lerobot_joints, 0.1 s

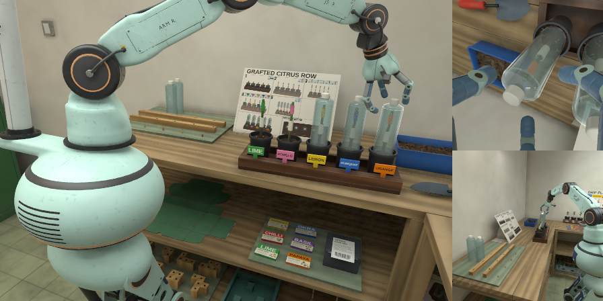R joints 59 52 51 10 45 -130, 419 -663 261, 29 -39 -87, 41 88 -25, 75, tips 0 -45 146, 39 23 146, -39 23 146. Torso joints 306. Base. Camera -596 -547 474, 86 33 -39, 36 -93 2
{"j1.pos": 58.6, "j2.pos": 51.9, "j3.pos": 51.1, "j4.pos": 9.8, "j5.pos": 45.5, "j6.pos": -130.4, "grip.pos": 53, "thumb_x.pos": 0.0, "thumb_y.pos": -45.3, "thumb_z.pos": 146.4, "index_x.pos": 39.3, "index_y.pos": 22.7, "index_z.pos": 146.1, "middle_x.pos": -39.4, "middle_y.pos": 22.8, "middle_z.pos": 146.1, "t1.pos": 305.8, "forward.pos": 0.0, "left.pos": 0.0, "turn_left.pos": 0.0}

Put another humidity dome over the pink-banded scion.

{"j1.pos": 58.8, "j2.pos": 45.2, "j3.pos": 59.5, "j4.pos": 10.6, "j5.pos": 44.5, "j6.pos": -133.2, "grip.pos": 53, "thumb_x.pos": 0.0, "thumb_y.pos": -45.5, "thumb_z.pos": 146.4, "index_x.pos": 39.7, "index_y.pos": 23.0, "index_z.pos": 146.1, "middle_x.pos": -39.8, "middle_y.pos": 23.1, "middle_z.pos": 146.1, "t1.pos": 305.8, "forward.pos": 0.0, "left.pos": 0.0, "turn_left.pos": 0.0}
